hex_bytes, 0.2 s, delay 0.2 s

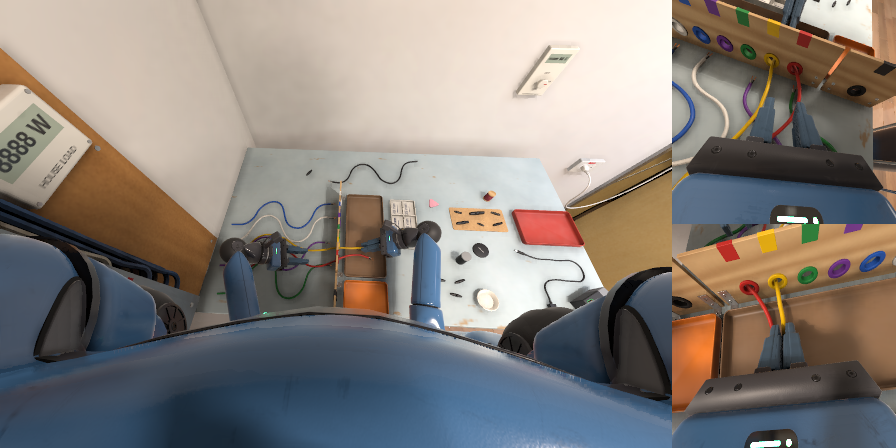R 108 757 305, -77 63 4, 6 0 100, 7. L -110 729 260, 80 58 13, 15 1 -99, 28. Base. Camera 798, 0 88 47, 100 0 0

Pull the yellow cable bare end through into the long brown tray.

77D80677980C7E8801FF07D88237DF7DC7EF80CB3E800800800
